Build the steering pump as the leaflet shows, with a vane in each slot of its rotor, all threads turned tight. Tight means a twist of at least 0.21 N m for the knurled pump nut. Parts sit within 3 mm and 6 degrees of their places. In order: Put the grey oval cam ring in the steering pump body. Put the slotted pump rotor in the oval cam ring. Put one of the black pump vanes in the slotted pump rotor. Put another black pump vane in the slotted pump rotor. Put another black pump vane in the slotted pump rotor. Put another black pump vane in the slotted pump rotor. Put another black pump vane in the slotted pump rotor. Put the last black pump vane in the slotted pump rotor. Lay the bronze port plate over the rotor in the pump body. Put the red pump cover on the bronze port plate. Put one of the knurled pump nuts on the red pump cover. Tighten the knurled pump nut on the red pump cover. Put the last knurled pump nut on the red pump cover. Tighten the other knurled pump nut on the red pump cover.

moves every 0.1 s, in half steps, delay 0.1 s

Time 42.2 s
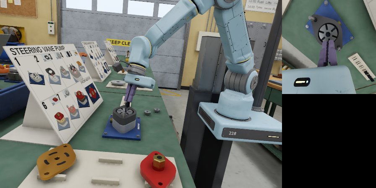C516 R495552408480592465413500549003e566453424

R500502500e497498507
R501506498
R502508501
R503510499
R500512500
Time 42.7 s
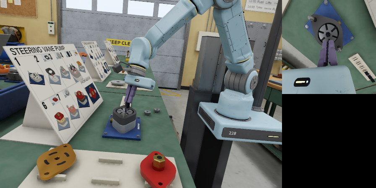C516 R495553407480592465413500550003e566453425

R499512502
R500512500
R500510500
R500510500
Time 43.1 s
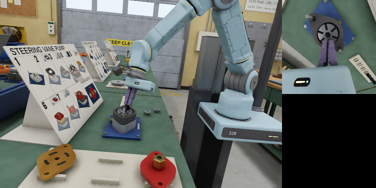C516 R495556407480592465413500550003e564455425

R500510500
R498512499
R498510499500500500510
R500506500500500500507
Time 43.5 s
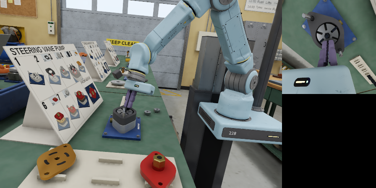C516 R495558407480592465413500550003e563456424

hold
hold
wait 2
R498498499
R497492501
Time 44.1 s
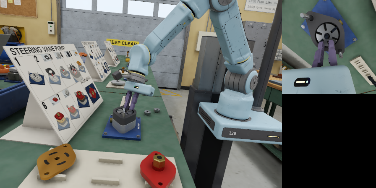C516 R495559407480592465413500550013e563456424

R497476501
R499460506500502500500
R497448531500514500500
R493448565500528500500
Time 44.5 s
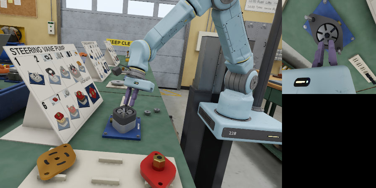C516 R494554408480592465413500550013e565454425

R494474598500544500500
R493506621500554500500
R491524629502558501500
R492530634502558501500
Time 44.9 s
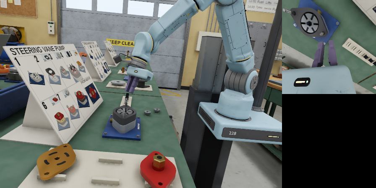C516 R493548428471592473432501574013e568450430

R493536630501558498500
R493540630501558498500
R494540619502554501500e458524525
R496540609502550501500
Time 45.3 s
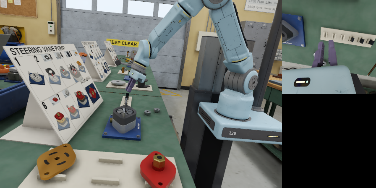C516 R491556456463592488471501596013e561453434

R498536580500534500500
R500528546500518500500
R500516520500508500500
hold
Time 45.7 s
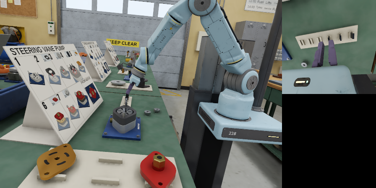C516 R490564475461592499498500600013e553459439

hold
hold
R495508496
R490518493
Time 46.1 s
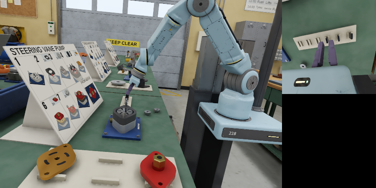C516 R490564474461592499498500600013e553459439

R492520494
R496516494
R499510497
hold
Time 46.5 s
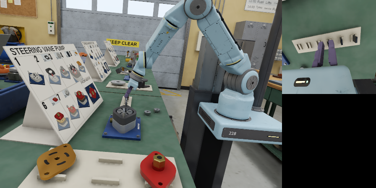C516 R489568473461592499498500600013e550461438

hold
R500498500500500500487
hold
R500500500
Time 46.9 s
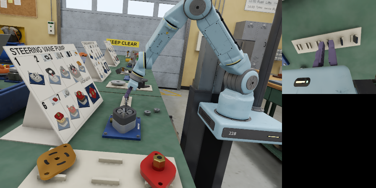C516 R489568473461592499498500600008e550462438

hold
hold
hold
R500482496
R499464487500498500500
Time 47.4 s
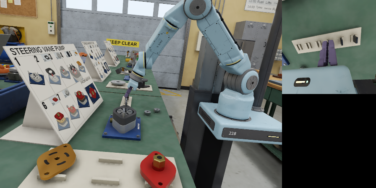C516 R489568473461592499498500600003e550462438

R499450452500482500500
R499446419500466500500
R499444397500458500500
R500448386500454500500
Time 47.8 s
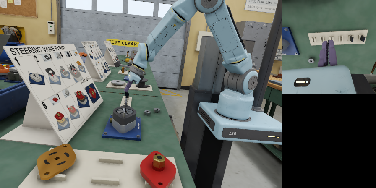C516 R489557461461592492481500598003e558456435

R498454379500454500500
R500460380500454500500
R500468380500452500500
R499476377500450500500
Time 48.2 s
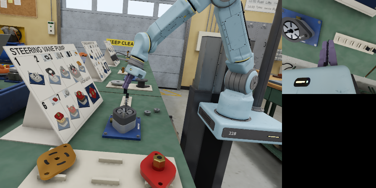C516 R489547434466592480448500585003e567451429

R501484374498450499500
R503492374498450499500
R502510390497456501500
R502528411499464502500
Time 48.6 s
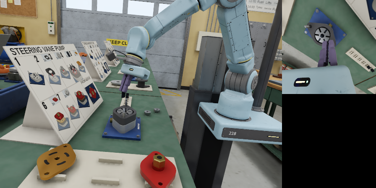C516 R489544407476592469420500560003e569452423

R500536450500480500500
R499536482e479516497
R500522500
hold
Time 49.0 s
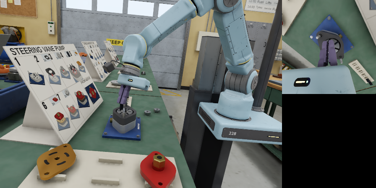C516 R489552398480592466413500550003e564457420

hold
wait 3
R499502502
R499506502500498500500
R500508500
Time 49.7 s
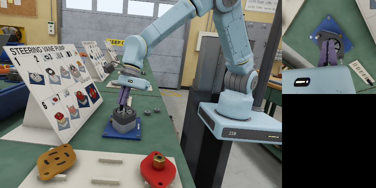C516 R489552398480592466413500550003e564458420

R500510500
R500510500
R500510500
R501512498
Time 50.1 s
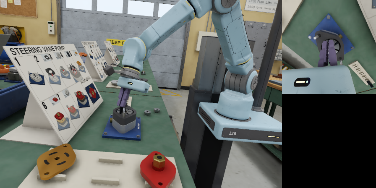C516 R489554398480592466413500549003e563458420

R500512500
R500512500
R500510500
R500510500
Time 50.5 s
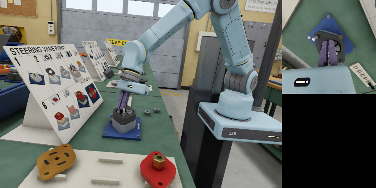C516 R489556398481592466413500549003e562459419

R499510502
R499508502500500500510
R500504500500500500507
hold
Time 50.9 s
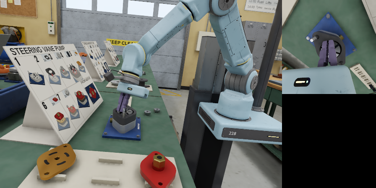C516 R489558398481592466413500549004e561460419

R500500500
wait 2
R499498502
R497494501
R497478503
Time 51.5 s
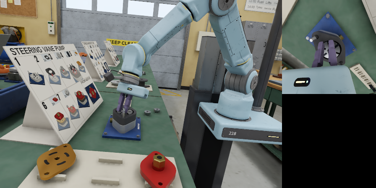C516 R489558399481592466413500549013e561460419

R500462511500502500500
R501458546500516500500
R502466586500530500500
R500480616500540500500
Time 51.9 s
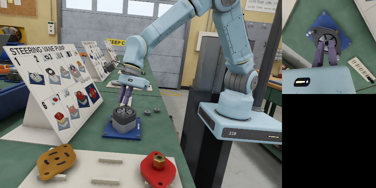C516 R489551406478592467417500556013e564456421

R501494627500546500500
R500504629500548500500
R501508632500548500500
R501516632501546498500
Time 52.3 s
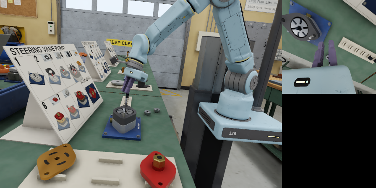C516 R489550437467592478445500584013e565451431

R502524630503544499500
R503532628502546501500
R504534626500546500500e463516540
R504536620500542500500
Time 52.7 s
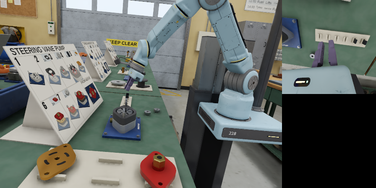C516 R490556465462592490477501597013e558454438

R505534609500538500500
R504532576500528500500
R502526545502516501500
R501516518
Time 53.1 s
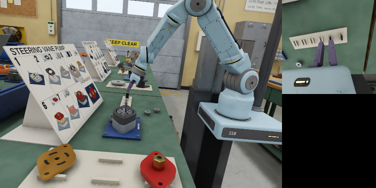C516 R490563482460592499498500600013e551459444

hold
hold
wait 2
R495508498
R492518494
